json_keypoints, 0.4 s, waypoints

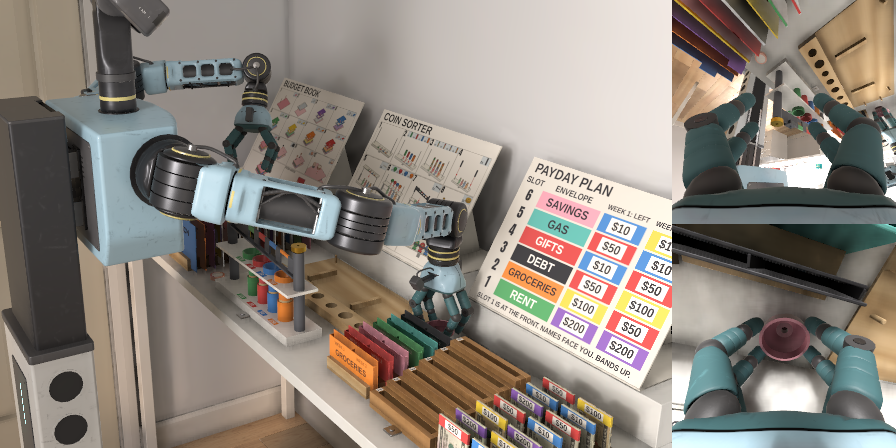R 575 -248 38, -1 -1 -100, -26 97 -1, 41, tips 19 -28 131, 19 29 131, -19 30 131, -19 -29 132. L 438 290 252, -27 -32 -91, 77 -64 0, 59, tips 19 38 131, 19 -38 131, -19 -38 131, -19 37 131. Base. Camera -395 -1441 788, 49 80 -34, 85 -52 0
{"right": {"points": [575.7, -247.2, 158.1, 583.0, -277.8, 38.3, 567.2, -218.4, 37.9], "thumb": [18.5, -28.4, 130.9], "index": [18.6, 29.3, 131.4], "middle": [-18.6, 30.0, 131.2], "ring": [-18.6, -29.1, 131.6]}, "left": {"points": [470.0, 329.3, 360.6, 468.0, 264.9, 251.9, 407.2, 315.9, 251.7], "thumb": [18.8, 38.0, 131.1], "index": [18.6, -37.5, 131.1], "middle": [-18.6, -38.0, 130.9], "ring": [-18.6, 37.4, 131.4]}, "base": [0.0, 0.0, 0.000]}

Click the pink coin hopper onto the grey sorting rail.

{"right": {"points": [575.8, -247.0, 158.1, 580.4, -267.2, 38.2, 570.1, -228.6, 37.9], "thumb": [18.6, -0.3, 119.8], "index": [18.6, -12.4, 111.0], "middle": [-18.6, -11.5, 111.3], "ring": [-18.6, 12.9, 110.7]}, "left": {"points": [470.1, 329.2, 360.4, 468.2, 264.8, 251.7, 407.2, 315.9, 251.5], "thumb": [18.8, 37.6, 131.1], "index": [18.6, -37.1, 130.9], "middle": [-18.6, -38.3, 130.9], "ring": [-18.6, 37.0, 131.3]}, "base": [-0.1, 0.1, 0.000]}
